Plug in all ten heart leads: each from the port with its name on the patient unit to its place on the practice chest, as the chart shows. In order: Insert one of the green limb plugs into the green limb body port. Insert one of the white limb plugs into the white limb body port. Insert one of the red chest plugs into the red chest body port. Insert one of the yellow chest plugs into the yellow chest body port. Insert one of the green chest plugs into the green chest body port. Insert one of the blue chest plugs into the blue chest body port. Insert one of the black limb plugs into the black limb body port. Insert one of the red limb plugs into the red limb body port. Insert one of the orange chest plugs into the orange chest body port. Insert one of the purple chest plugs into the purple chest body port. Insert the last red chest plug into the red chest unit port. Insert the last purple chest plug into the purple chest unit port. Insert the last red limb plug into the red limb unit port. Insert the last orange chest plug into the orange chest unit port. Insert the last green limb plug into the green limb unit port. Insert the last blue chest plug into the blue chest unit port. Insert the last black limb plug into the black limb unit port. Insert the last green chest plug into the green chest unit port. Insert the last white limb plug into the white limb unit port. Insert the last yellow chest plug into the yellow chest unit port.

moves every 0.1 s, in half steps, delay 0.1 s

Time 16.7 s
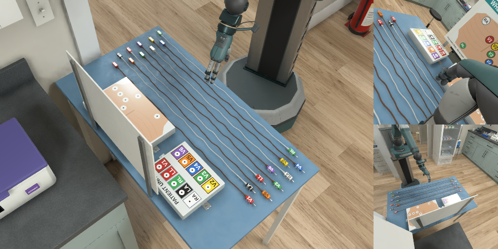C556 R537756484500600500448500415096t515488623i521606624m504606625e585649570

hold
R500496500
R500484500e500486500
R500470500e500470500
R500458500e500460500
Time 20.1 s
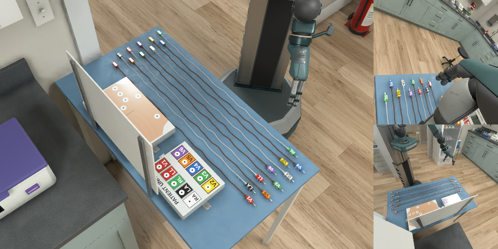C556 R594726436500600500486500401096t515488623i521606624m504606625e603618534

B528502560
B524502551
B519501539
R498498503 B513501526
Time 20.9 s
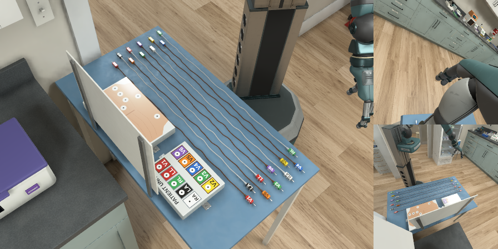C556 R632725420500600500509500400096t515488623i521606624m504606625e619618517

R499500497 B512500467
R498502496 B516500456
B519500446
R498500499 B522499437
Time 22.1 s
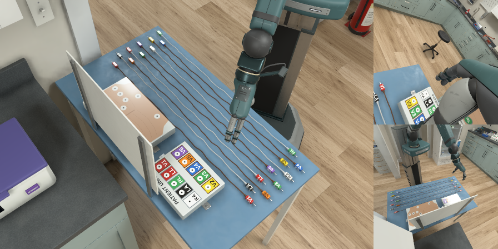C556 R540726406500600500458500409096t515488623i521606624m504606625e578619496

B523498434
R501498503 B520498443
B517499453
B514499464
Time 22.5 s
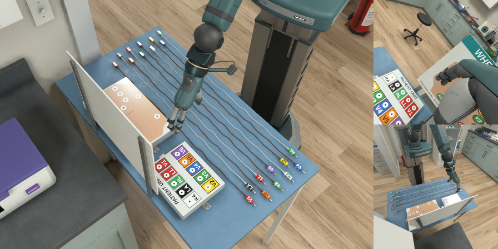C556 R502726414500600500440500420096t515488623i521606624m504606625e557618495

R503500499 B510499474
B505499486
R503498499
hold
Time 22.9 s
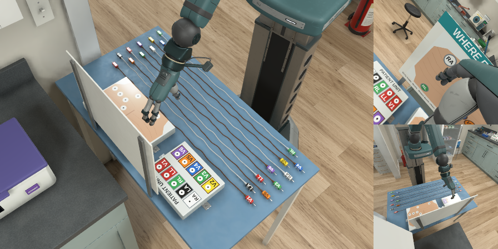C556 R491726418500600500434500425096t515488623i521606624m504606625e553619495

hold
hold
hold
hold
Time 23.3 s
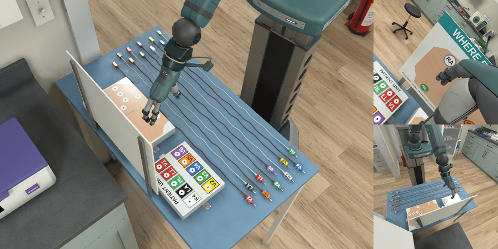C556 R491726418500600500435500424096t515488623i521606624m504606625e553619495

B500500500
Ri499500500m500495500
Ri497500500m500471496
Ri495500500m501446477
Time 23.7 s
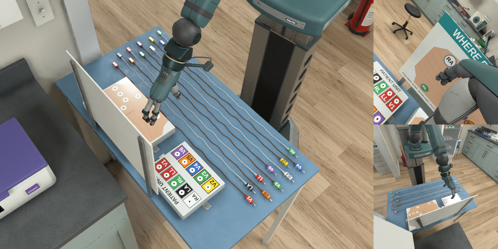C556 R492725418500600500435500424096t515488623i521606624m504606625e553619495

Ri495500500m502446460
Rm502466454
Rm501488469
hold
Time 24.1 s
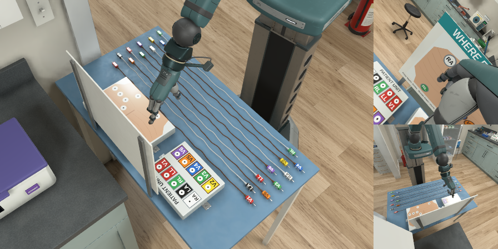C556 R492725418500600500435500424073t515488623i516605624m506546589e553619495

Rm500499496
hold
hold
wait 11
R484506528501500503500t500507502i500488502
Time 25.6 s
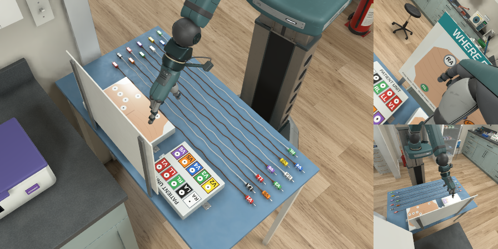C556 R492725418500600500435500424072t515488623i515605624m506543574e553619495

R468514558502502508500t500512502i500483502
R456520586503504511500t500511501i500484501
R450524605504504514500t500511500i500489500
R449526614507504516500t500509499i500489499
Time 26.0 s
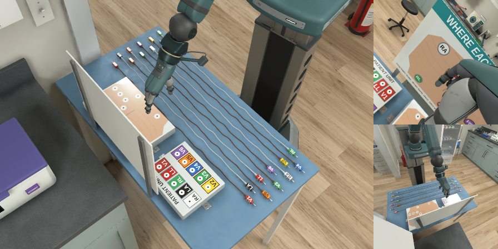C556 R484729432494600502433497426052t515499625i515589626m506543574e550617501

R453528619508504514500t500510500i500488500
R460528623510504515500t500511500i500488500
R464530628510504515500t500512500i500488500
R472530630511506516500t500510500i500488500
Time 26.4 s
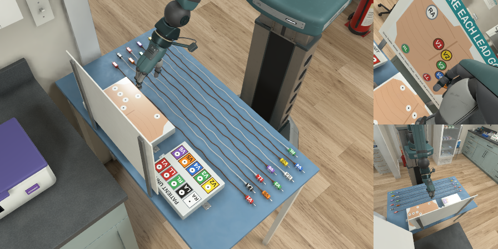C556 R475734454484598507432494427036t515509625i515577625m506543574e547616507

R478530631511506516500t500509500i500495500
R484530630514506515500t500509500i500495500
R491532629514506515500t500510500
R500532630515506514500t500507499i501489498m500500499
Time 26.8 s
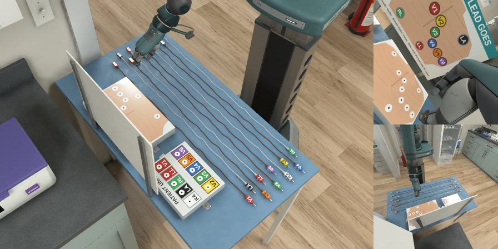C556 R470741485472594517430491429018t515522625i516567625m506543574e541616518

R508532632517506515500t500503500i500499500m500501500
R514534629517506515500t501511497i501490497m500500499
R521534629518508513500t500501500i499505501m500500501
R530536627521508512500i499504501
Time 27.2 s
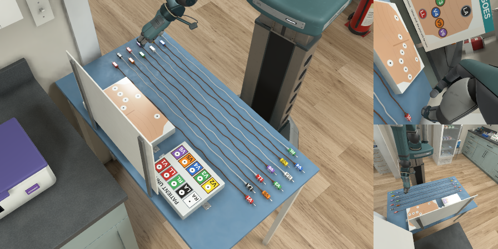C556 R472747510463589528428491432009t515528624i516561625m506544574e536617524

R536536624523508512500
R543540620523508512500
R546546618524510510500
R542560613527510509500
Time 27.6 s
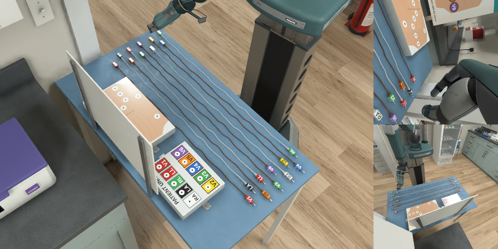C556 R481756539458578545424496436011t515529624i515565626m506544575e525627538

R531574604527508509500
R508590584524504507500
R487598565521502503500
R481584544515500502500
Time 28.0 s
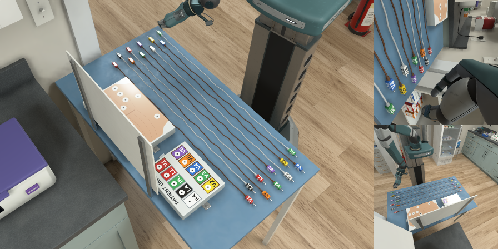C556 R485770558456568559421502439011t515528624i515565626m506544575e515644548

R484558528510500503500
R492530514
R497510505502500501500
hold
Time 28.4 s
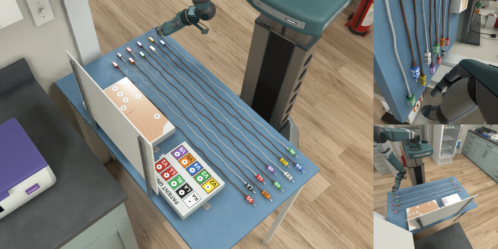C556 R482783565455562565421506439011t515528624i515565626m506544575e510659553

hold
R493524508501502498500
R489544514i500499500
R489542514500504500500t500501500
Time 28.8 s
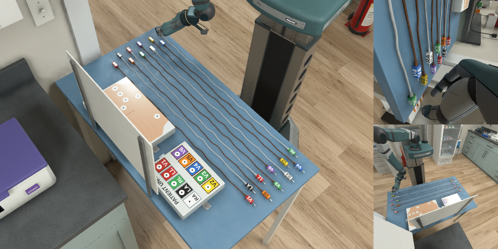C556 R481785566455561565420506440011t515528624i515565626m506544575e509661554

R492528509
R494518506t500505499i500495498m500500499
R495514504t500504500i500495500
R498510503i500496500
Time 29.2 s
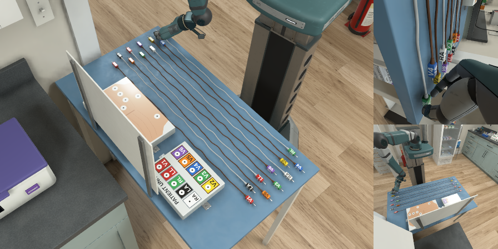C556 R480792568457561566419506441009t515530624i515563625m506544575e508668556

R499504502t500502501i500498501
Rt499503500i500498500
Rt499500500
Rt500506498i501492498m500500499
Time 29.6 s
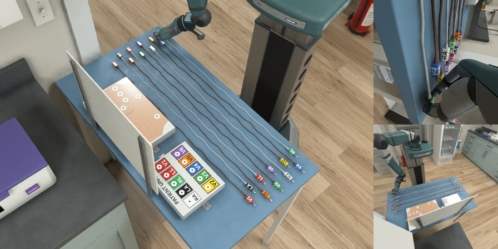C556 R479794569457561566419506441003t515533624i516559626m506544574e508669556

Rt502513496i503486495m500500497
Rt502514495i503485494
Rt501508498i501492497m500500497
Rt501509497i501490496m500500497
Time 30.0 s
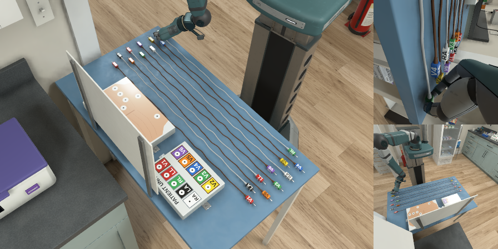C556 R479793569457561566419506441001t515534624i517557625m506544572e508669556

Rt502511497i502488496m500500497
Rt501506498i501494498m500500497
Rm500500497
Rt501505498
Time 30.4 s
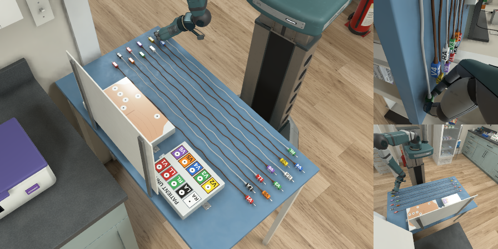C556 R479794569457561566419506441002t515534624i516558625m506544568e508669556

Rt500502499i500498499m500500501
Rt500499500i500501500
Rt500497500i500503500
hold
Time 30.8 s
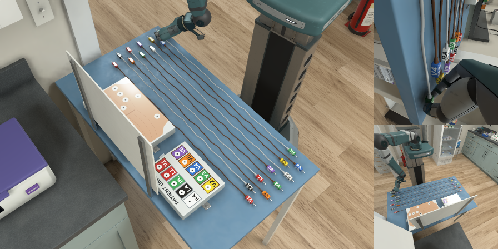C556 R479794569457561566419506441004t515533624i516558625m506544568e508669556

hold
Rt500498500i500504500
R502492497t500499500i500505500
R506484494
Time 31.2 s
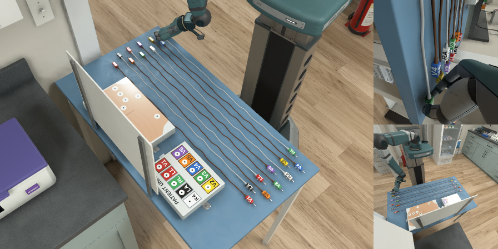C556 R479793568457561566419506441008t515530624i516562625m506544569e508669556

R508476491i499503501m500500502
R508474491500498500500t500499501m500499503
R506482494m500499504
hold
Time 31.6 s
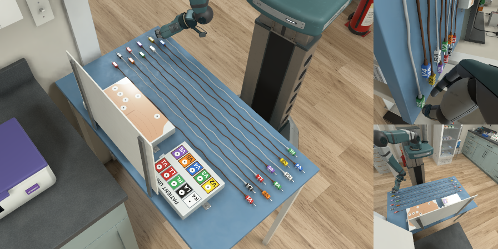C556 R481788567456562565420506440010t515529624i515565626m506543571e509665555

Rm500500502
Rm500501502
R499502502i500499500
R496514507500502500500
R494524510t500501500
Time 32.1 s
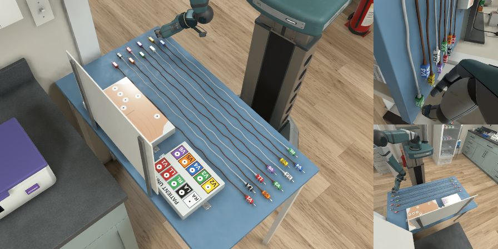C556 R480789567456561566420506441010t515529625i515564626m507544574e508665555

R494524510500502500500
R496518507t500505500i500495500
R498510503t501505499i501494499
R499504502t500505500i500494500
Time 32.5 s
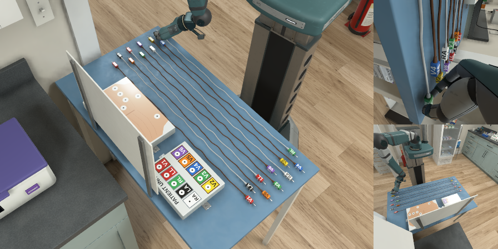C556 R479793569457561566419506442007t515531625i515562626m507544574e508669556

Rt500504499i500495499
Rt500509497i501491497m500500497
Rt501511497i502489496
Rt501507498i501493498m500500497
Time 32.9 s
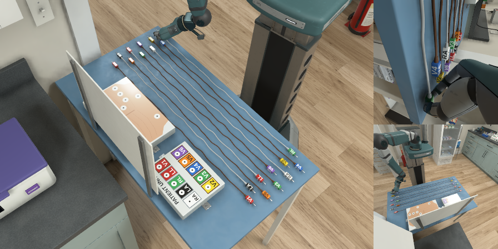C556 R479794569457561566419506442001t515535624i516558625m507544572e508669556

Ri501494498m500500497
Rm500500497
Rm500500497
hold
Rt501505498i501495498m500500498
Rt500502500i500498500m500500501
Rt500499500i500501500
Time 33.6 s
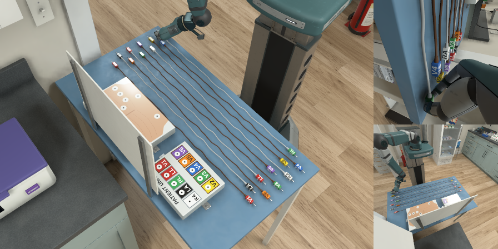C556 R479794569457561566419506442002t515535624i516559625m507544568e508669556

Rt500497500i500503500
hold
Rt500498500
R500498500t500497500i499504500
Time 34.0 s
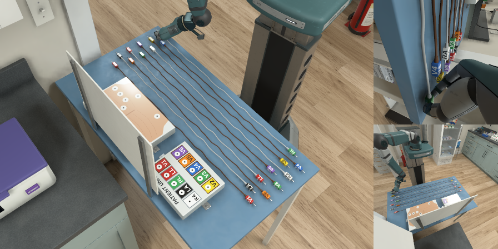C556 R479794569457561566419506442005t515532624i516560625m507544569e508669556

R502492497i499505500
R504484493m500500501
R508476491500498500500m500500502
R511474490t500499500m500499503
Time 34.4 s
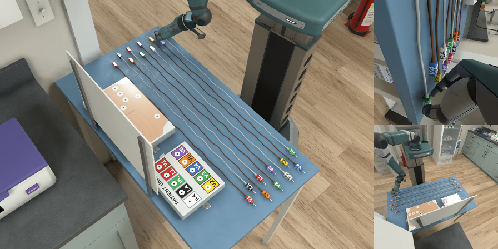C556 R480791568457562566419506441010t515529624i515565625m507544570e508666555

R506482494m500499503
R501494498500500500500m499500502
Rm499500502
hold
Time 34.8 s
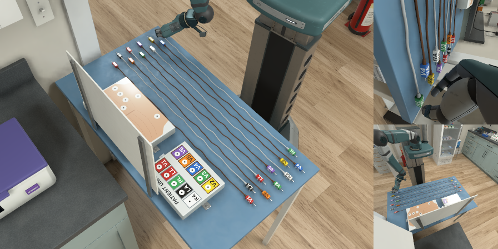C556 R481788567456562565420506441011t515529624i515566625m506543573e509664555

R499502502i500501500
R496514507t501504499i501496499
R491526511500502500500t500501500i500498500
R492524509t501504499i501496499
R496516507500502500500t500502501i500499501
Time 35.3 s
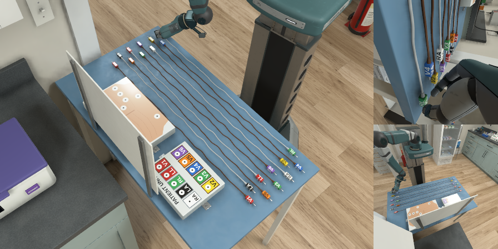C556 R480791568457561566419506441008t515531624i516564625m506543574e508667556

R498510503i500498501
Rt500502501
Rt500504500i500495500
Rt500503499i500497499
